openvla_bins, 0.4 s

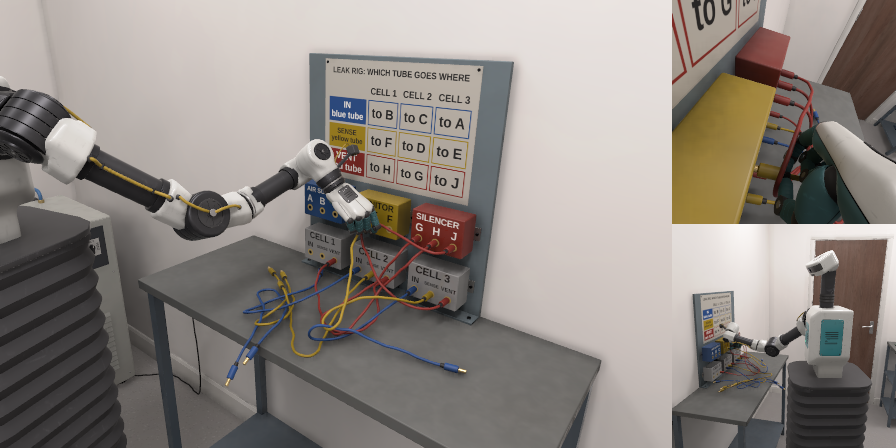R 73 23 1222, 23 80 56, 65 31 -70, 0, tips 14 38 106, 20 56 108, 6 45 62, -11 43 56, -22 42 51. Base. Camera 636, 1 -93 -36

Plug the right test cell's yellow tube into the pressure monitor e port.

129 127 132 128 128 128 0 128 128 128 128 128 128 128 128 128 128 128 128 128 128 128 128 128 128
